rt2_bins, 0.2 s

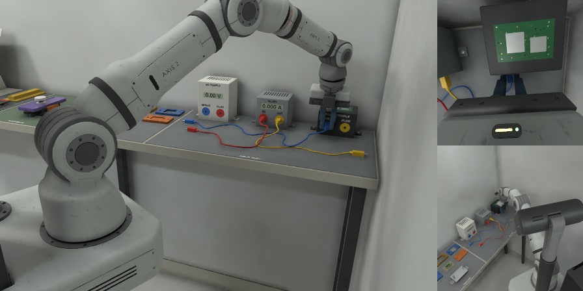R 794 -56 41, 18 9 -98, 45 -89 0, 16. Base. Camera -165 -600 399, 63 67 -38, 73 -68 1

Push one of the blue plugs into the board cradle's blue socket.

0 128 128 128 128 128 128 195 128 128 128
